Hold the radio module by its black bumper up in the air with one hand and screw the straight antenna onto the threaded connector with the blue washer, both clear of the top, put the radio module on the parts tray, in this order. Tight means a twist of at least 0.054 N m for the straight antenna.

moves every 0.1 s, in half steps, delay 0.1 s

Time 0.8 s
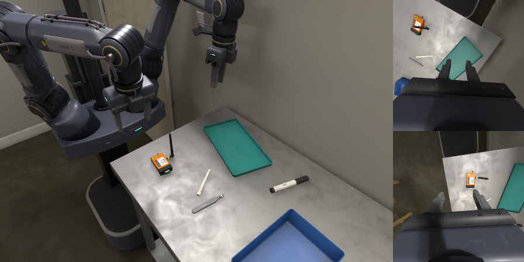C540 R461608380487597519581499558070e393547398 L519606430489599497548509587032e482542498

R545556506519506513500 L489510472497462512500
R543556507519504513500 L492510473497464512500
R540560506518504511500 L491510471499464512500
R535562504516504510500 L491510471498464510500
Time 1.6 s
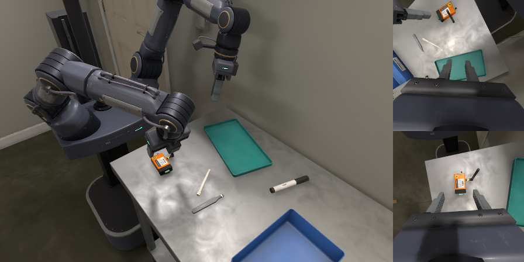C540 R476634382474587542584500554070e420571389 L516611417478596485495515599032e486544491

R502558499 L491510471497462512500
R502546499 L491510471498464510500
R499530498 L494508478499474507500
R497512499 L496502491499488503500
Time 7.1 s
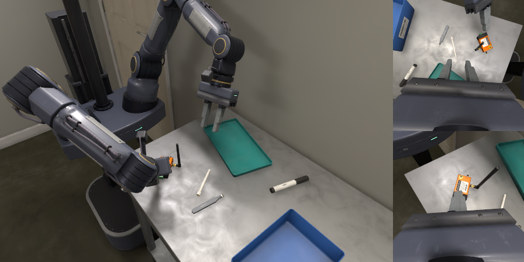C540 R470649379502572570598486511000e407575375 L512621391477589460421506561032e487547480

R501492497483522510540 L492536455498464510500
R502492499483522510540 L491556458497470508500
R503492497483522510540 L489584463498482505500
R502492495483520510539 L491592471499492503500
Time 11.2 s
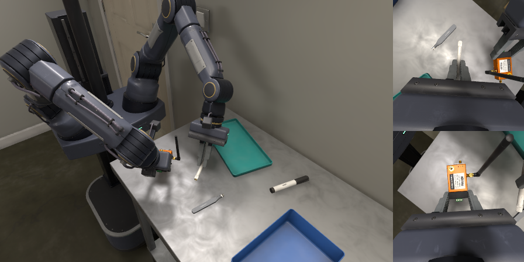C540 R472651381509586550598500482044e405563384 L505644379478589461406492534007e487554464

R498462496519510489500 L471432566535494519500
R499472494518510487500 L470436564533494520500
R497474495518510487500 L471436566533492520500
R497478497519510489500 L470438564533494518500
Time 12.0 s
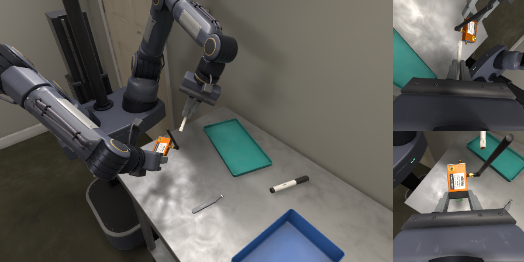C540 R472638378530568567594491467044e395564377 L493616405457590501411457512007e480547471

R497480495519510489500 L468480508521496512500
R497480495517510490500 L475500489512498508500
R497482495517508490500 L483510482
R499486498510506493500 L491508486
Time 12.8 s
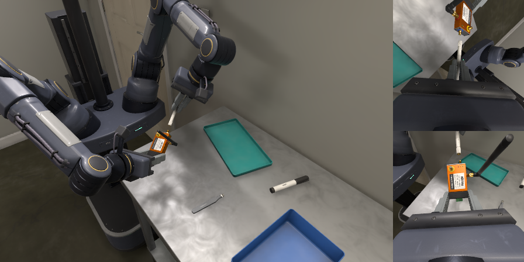C540 R472633376544551574589487456044e389566373 L486613405448585513415448502007e480548466

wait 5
R499500503
hold
R499498503
hold
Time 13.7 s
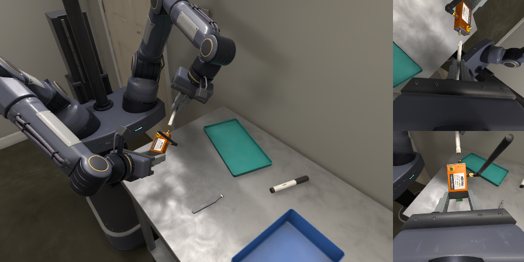C540 R472633376544551574589487456044e389566373 L486613405448585513415448502007e480548466

L501500502
L500506496498502501500
L499512487
L496510486498500501500
L496506491
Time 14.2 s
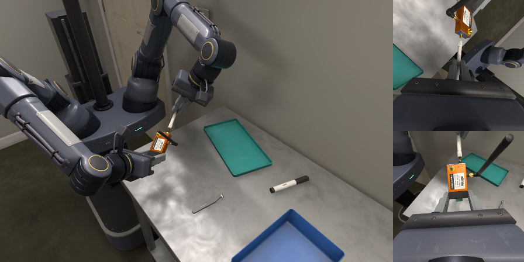C540 R472633376544551574589487456044e389566373 L486615404448584513415447503007e480549465

L496504495
L497502497
L497502497
L497500497499502498500
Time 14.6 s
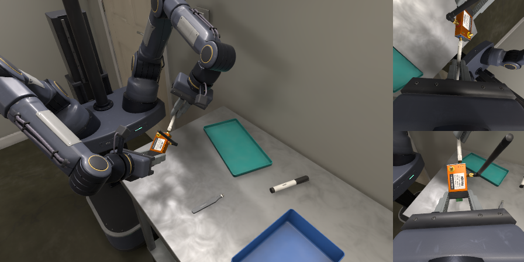C540 R472633376544551574589488456044e389566373 L486615402448584512415447503007e480550463

R499498503501498497500 L497500499494508487500
L497500499488516475500e484484518
L498498501485520467500
L498498501485520467500
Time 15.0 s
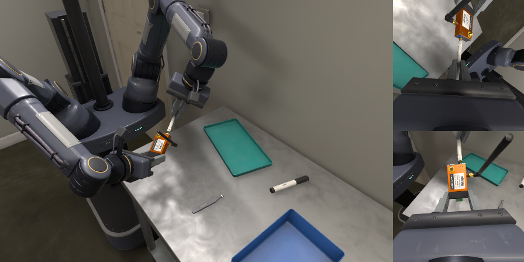C540 R472633376544551574589487456044e389566373 L485616402459591511410458512007e478548465

L498500501486518469500
L498500501486518469500
L499498503485520467500
L501498502485520467500
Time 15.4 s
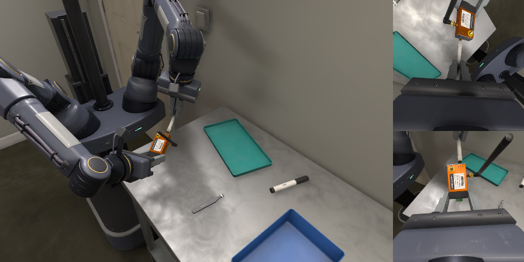C540 R472633376544551574589487456044e389566373 L485616402483598506406482527007e473544471

L500500500486520469500
L500500500486520469500
L498500501485520467500
L499498503487518471500
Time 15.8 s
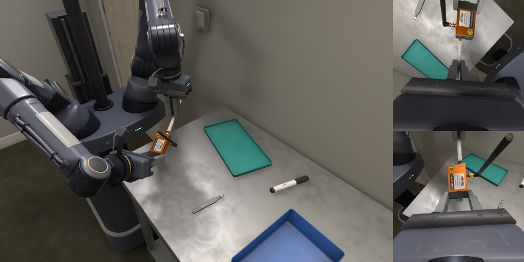C540 R472633376544551574589487456044e389566373 L485616402506600497409507542007e468540478

L501496506492510482500
L502494508497504493500
L503496507
hold
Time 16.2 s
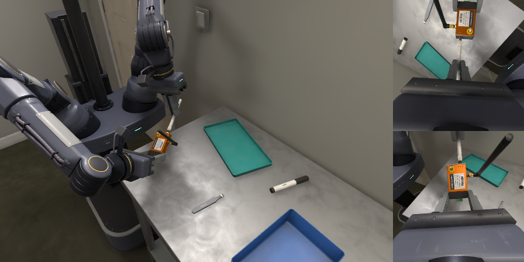C540 R472633377544550574589487456044e389566373 L486615402517598492414519547007e466538483

hold
hold
hold
L500498504500500500517
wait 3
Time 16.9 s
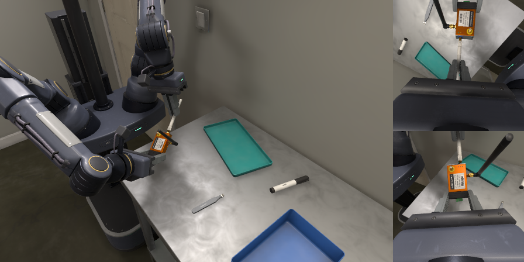C540 R472633377544550574589487456044e389566373 L486615403517598491414519547013e466538484

hold
R499498503
R498494505502500499500 L497494503494500505500
R499488512507500497500 L493488503483500515500
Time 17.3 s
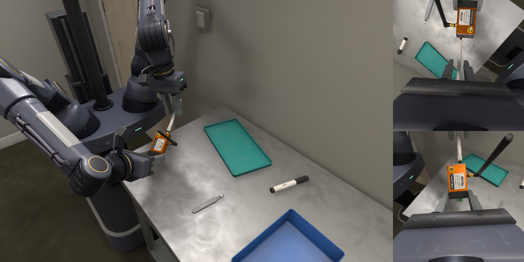C540 R472633377544550574589487456044e389566373 L486615403517598491414519547024e466538484

R499484516511498495500 L490482502474500521500
R497484517510498493500 L488478503471502522500
R496484515510498493500 L488478503471502522500
R496482515512498492500 L489478505471500522500
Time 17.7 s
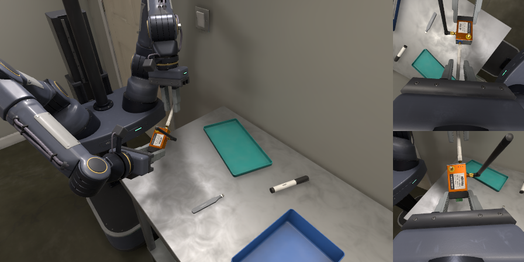C540 R472630379545544578589486456044e388567372 L484611403503596473412515544024e469538493

R496484515513496494500 L488478503473498522500
R497484517513496494500 L488478503470498521500
R497484517510498493500 L488478503470498521500
R496484515510498493500 L487476506470498521500
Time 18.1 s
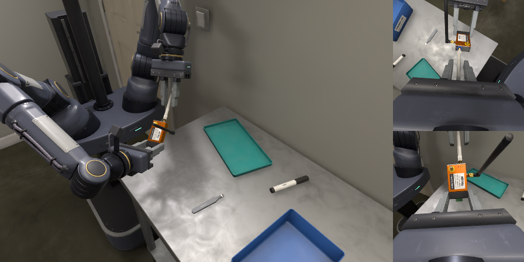C540 R471627382545535582589486457044e387568371 L482607403489587453409511541024e471538504

R496482515512498492500 L489476505469496519500
R496484515513496494500 L489476505469496519500
R497488512509498496500 L492480506480478529500
R498494505 L497488503502448552500
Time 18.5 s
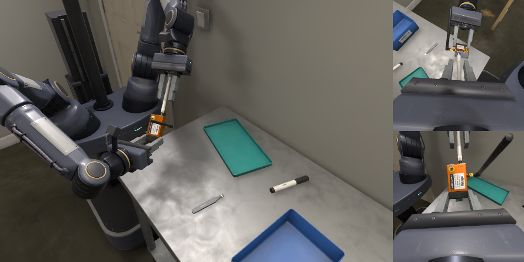C540 R470624385545526586590486458044e386569370 L479602404479573435407506536024e470540514

R497496503 L498496501512444554500
L498500501510468531500
hold
hold
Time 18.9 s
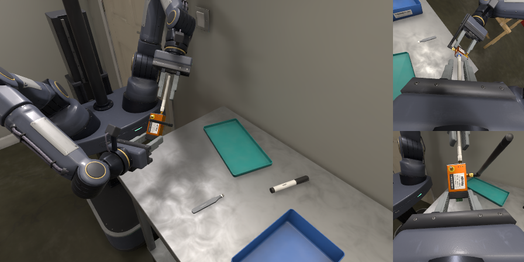C540 R470623385545525586589486457044e386569370 L479602404479570432403477506024e470540517

hold
L498498501500500500476
hold
hold
hold
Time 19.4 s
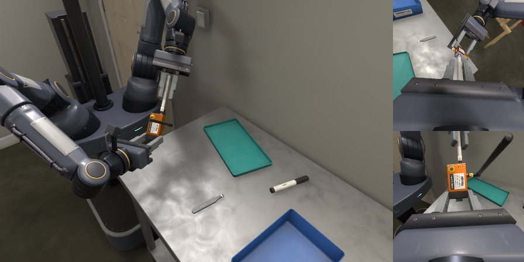C540 R470623385545525586589486457044e386569370 L479602404479570432403477506012e470540517

L499498503
hold
L499500503495516485500
L499500503486546456500
L499498503479566435500
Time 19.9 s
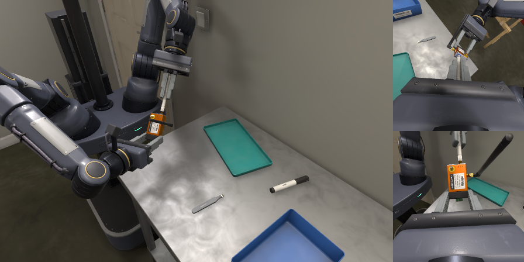C540 R470623386545525586589486457044e386569370 L479602404478570432403481511008e470540517

R498498501 L499498503475574428500
L501498502477576427500
L501500502477574427500
L499498503475576426500
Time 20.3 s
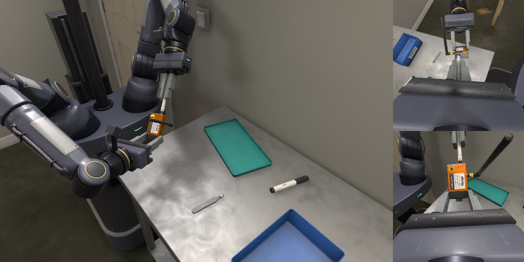C540 R470623386545525586589486457044e386569370 L479602404479570432423531556008e470540517

L499498503475574428500
L499498503477574427500
L499498503478574429500
L499498503477576427500
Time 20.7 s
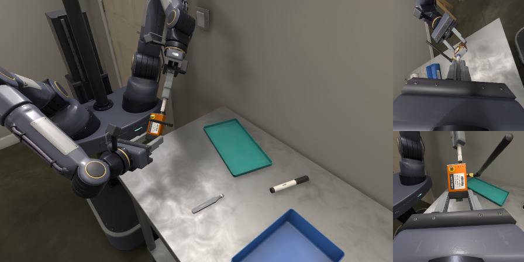C540 R470623385545525586589486457044e386569370 L479602404479570432488568573008e470540517

L499498503477574427500
L499498503477576427500
L499498503477576427500
L499498503477576427500
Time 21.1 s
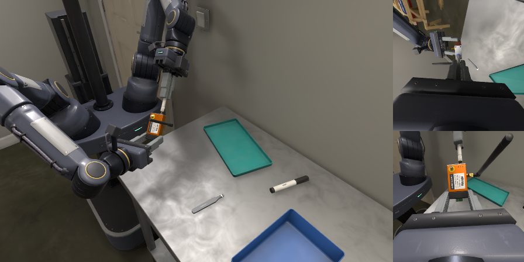C540 R470623386545525586589486457044e386569370 L479602404479570432560565548008e470540517

L499498503477576427500
L499498503476574429500
L499498503476574429500
L499498503476576425500
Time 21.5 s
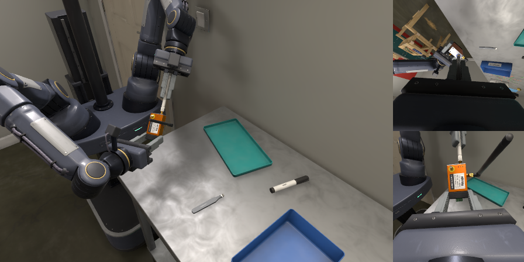C540 R470623385545525586589486457044e386569370 L479602404478570432597525495008e470540517

L499498503477574427500
L499498503477574427500
L499498503477574427500
L499498503478574429500
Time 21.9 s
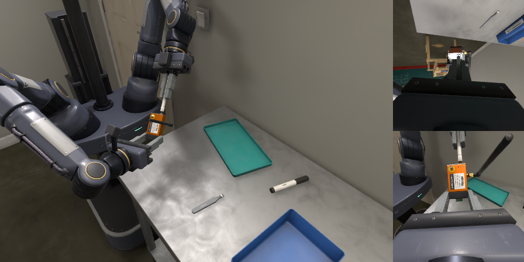C540 R470623385545525586589486457044e386569370 L479602404478570432577470444008e470540517

L499498503478574429500
L499500503477574427500
L499500503475574428500
L500498504477576427500
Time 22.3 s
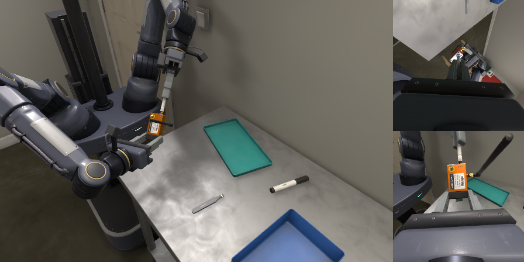C540 R470623385545525586589486457044e386569370 L479602404478570432514434427008e470540516

L499498503477574427500
L499498503481560440500
L499498503490530469500
hold
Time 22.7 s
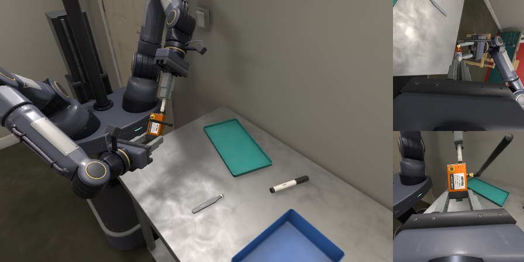C540 R470623386545525586589486458044e386569370 L479602404478570432447433448008e470540517

hold
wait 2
L501498502500500500510
L501498502500500500509
hold
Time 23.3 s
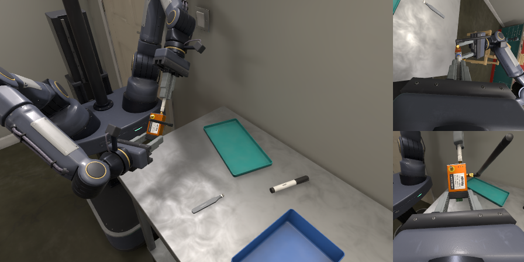C540 R470623386545525586589486457044e386569370 L479602404478570432442435451008e470540517

hold
hold
hold
L497500503506482517500
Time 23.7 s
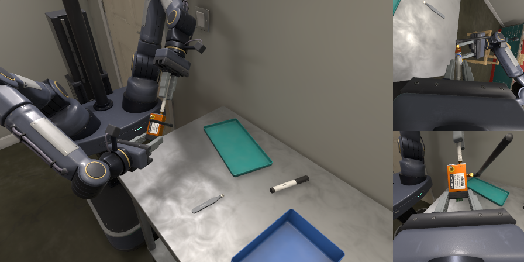C540 R470623385545525586589486457044e386569370 L479602404478570432443435451017e470540517

L497500503515452546500
L498498501522430567500
L498498501525424574500
L498500501527420578500
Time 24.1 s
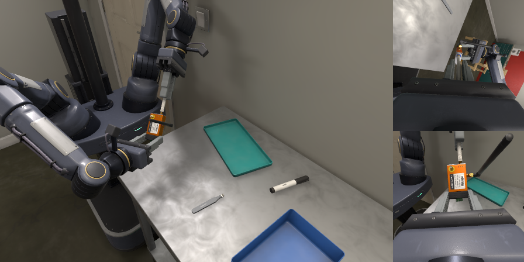C540 R470623385545525586589486457044e386569370 L479602404478570432479429433017e470540517

L499500503525418579500
L499498503525418577500
L499498503525420577500
L498498501525420579500
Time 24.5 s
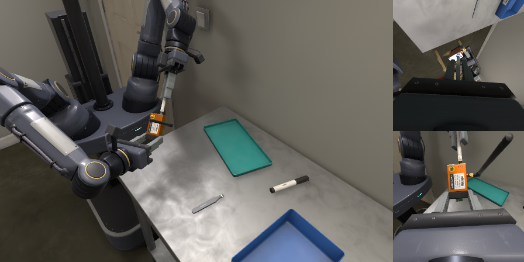C540 R470623385545525586589486457044e386569370 L479602404478570432557452433017e470540517

L498500501526422576500
L498498501526420576500
L498498501525420577500
L499498503525420577500
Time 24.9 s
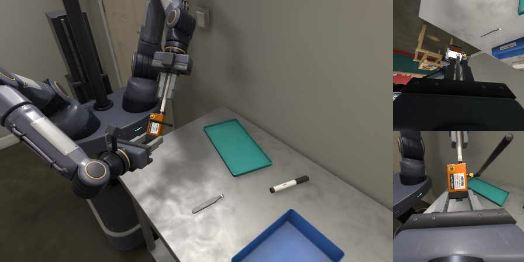C540 R470623385545525586589486457044e386569370 L479602404479570432597507476017e470540517

L497500503525420577500
L498498501525422577500
L498498501525422577500
L499498503525420577500
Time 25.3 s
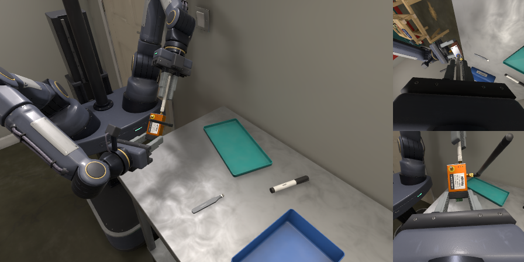C540 R470623385545525586589486457044e386569370 L479602404479570432575557535017e470540517

L499500503525420579500
L499500503525422577500
L498500501525420579500
L496498502526420576500
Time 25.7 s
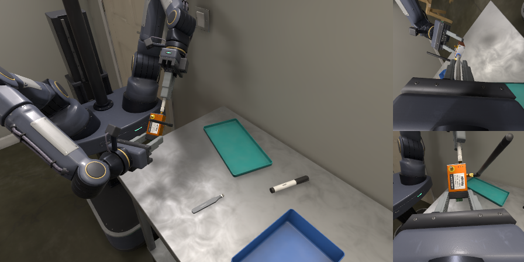C540 R470623385545525586589486457044e386569370 L479602404478570432504570571017e470540517

L498498501525422574500
L499498503525420577500
L499498503525420577500
L499498503525420577500
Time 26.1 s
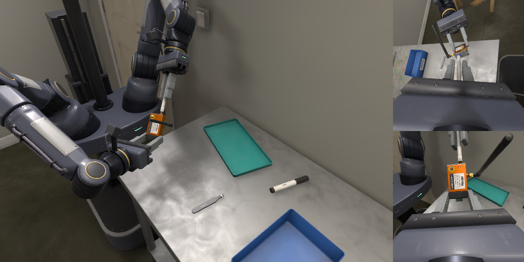C540 R470623385545525586589486457044e386569370 L479602404479570432431538561017e470540517

L498498501525420577500
L498500501525420577500
L498500501526420576500
L499498503521438561500
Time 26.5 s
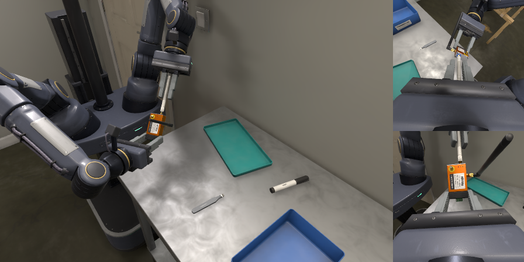C540 R470623385545525586589486457044e386569370 L479602404479570432402481512017e470540517

L499498503510468531500
hold
hold
L498498501500500500500
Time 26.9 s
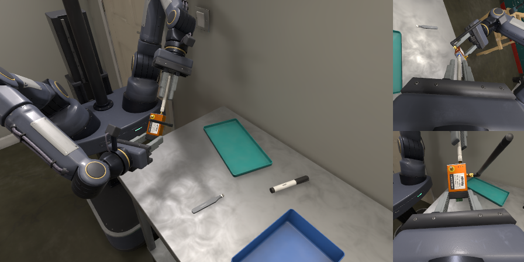C540 R470623385545525586589486457044e386569370 L479602404479570432412456482017e470540517

hold
hold
L498498501500500500483
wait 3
L499500503
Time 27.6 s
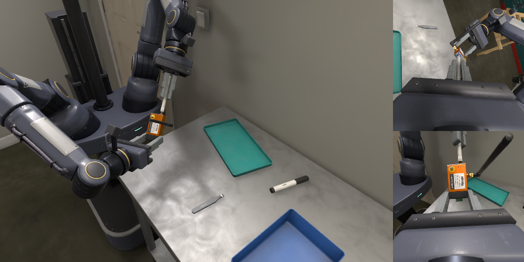C540 R470623385545525586589486457044e386569370 L479602404478570432412456482008e470540517

hold
L499500503494518483500
L499498503484548452500
L499498503477570431500
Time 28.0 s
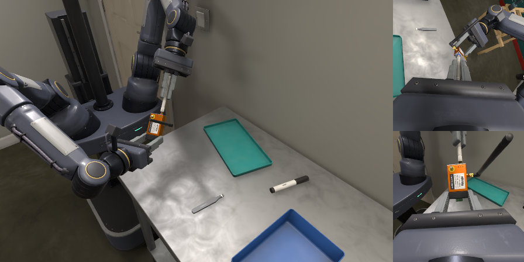C540 R470623385545525586589486457044e386569370 L479602404478570432408463491008e470540517

L499500503475578423500
L499500503475578423500
L499500503475580421500
L499498503475580421500
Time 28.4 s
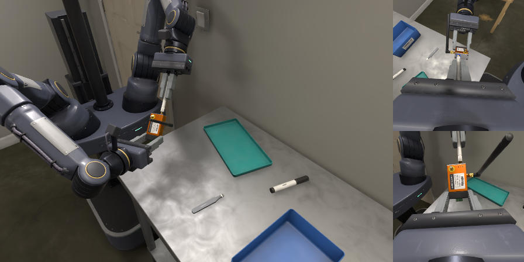C540 R470623385545525586589486457044e386569370 L479602404479570432414519547008e470540517

L501498502476578425500
L501498502475580423500
L499500503475580423500
L499500503475578423500
